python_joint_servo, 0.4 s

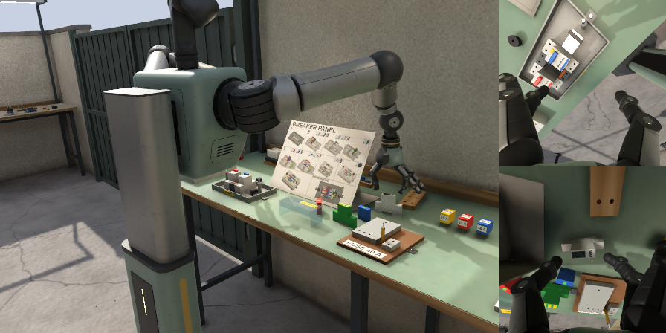R joints 104 31 -129 74 -63 20 -148, 626 -296 94, -1 -1 -100, 20 -98 1, 65, tips 0 -42 145, 23 102 129, 0 40 147, -23 102 129. L joints 123 52 -127 133 -70 7 -163, 397 255 157, 1 0 -100, -86 -51 -1, 104, tips 0 61 145, 23 -99 133, 0 -60 146, -23 -102 129. Torso joints 798. Base. Camera -603 -926 603, 65 70 -29, 72 -69 -6
right.servo_j([1.821, 0.541, -2.246, 1.293, -1.108, 0.349, -2.582])
right.gripper.move(0.065)
right.move_thumb(0.000, -0.042, 0.145)
right.move_index(0.023, 0.102, 0.129)
right.move_middle(0.000, 0.040, 0.147)
right.move_ring(-0.023, 0.102, 0.129)
left.servo_j([2.139, 0.912, -2.216, 2.325, -1.215, 0.117, -2.846])
left.gripper.move(0.104)
left.move_thumb(0.000, 0.061, 0.145)
left.move_index(0.023, -0.099, 0.133)
left.move_middle(0.000, -0.060, 0.146)
left.move_ring(-0.023, -0.102, 0.129)
torso.move(0.798)
base.move(0.000, 0.000, 0.000)

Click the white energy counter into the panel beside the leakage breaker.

right.servo_j([1.746, 0.533, -2.251, 1.259, -1.047, 0.315, -2.582])
right.gripper.move(0.058)
right.move_thumb(0.000, -0.039, 0.145)
right.move_index(0.023, 0.103, 0.129)
right.move_middle(0.000, 0.037, 0.147)
right.move_ring(-0.023, 0.102, 0.128)
left.servo_j([2.140, 0.913, -2.216, 2.326, -1.216, 0.116, -2.846])
left.move_thumb(0.000, 0.062, 0.145)
left.move_index(0.023, -0.102, 0.129)
left.move_middle(0.000, -0.061, 0.146)
left.move_ring(-0.023, -0.103, 0.129)
